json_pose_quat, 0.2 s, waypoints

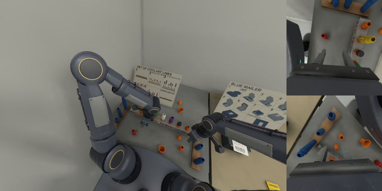R 322 -165 152, 0 0 -100, -72 69 0, 45. L 315 149 132, -3 23 -97, 99 11 0, 56. Base. Camera 44 31 742, 60 27 -75, 40 -92 0
{"right": {"position": [0.322, -0.165, 0.152], "rotation": [0.001, -0.391, 0.921, 0.001], "gripper": 0.045}, "left": {"position": [0.315, 0.149, 0.132], "rotation": [0.088, -0.661, -0.741, -0.077], "gripper": 0.056}, "base": [0.000, 0.000, 0.000]}

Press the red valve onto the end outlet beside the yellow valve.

{"left": {"position": [0.296, 0.166, 0.120], "rotation": [0.112, -0.554, -0.822, -0.075]}}
